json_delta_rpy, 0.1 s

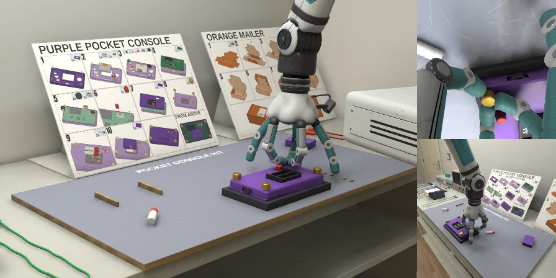R 445 115 44, -4 6 -100, -66 75 7, 15, tips 0 -15 133, 89 -29 145, 11 12 132, -8 13 132, -89 -29 145. Base. Camera -617 859 424, 86 -45 -25, -46 -89 2

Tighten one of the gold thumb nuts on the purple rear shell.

{"arm": {"rotation": {"roll": -0.3, "pitch": 0.6, "yaw": -7.9}, "grip": 0.00}}
